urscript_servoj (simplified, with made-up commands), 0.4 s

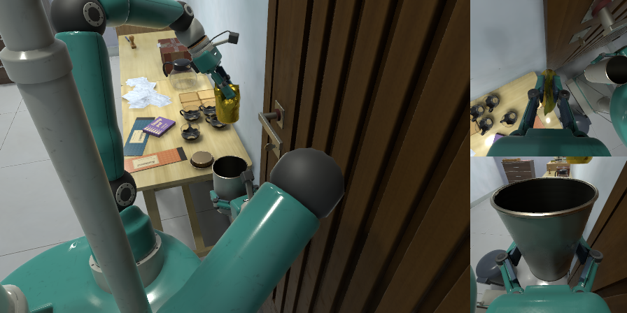R joints -30 59 121 117 55 1, 342 238 153, -5 96 -26, 100 5 0, 85. L joints 39 1 97 18 61 96, 421 435 331, 45 -30 -84, -56 -83 -1, 14. Torso joints 469. Camera 125 -359 771, 28 73 -62, 93 -37 -1
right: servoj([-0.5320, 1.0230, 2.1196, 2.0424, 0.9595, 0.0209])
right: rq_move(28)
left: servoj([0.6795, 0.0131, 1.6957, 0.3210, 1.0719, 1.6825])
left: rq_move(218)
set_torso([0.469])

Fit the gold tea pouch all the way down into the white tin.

right: servoj([-0.5321, 1.0223, 2.1204, 2.0432, 0.9595, 0.0203])
right: rq_move(53)
left: servoj([0.5051, -0.1356, 1.8344, 0.2836, 1.1640, 1.6743])
left: rq_move(221)
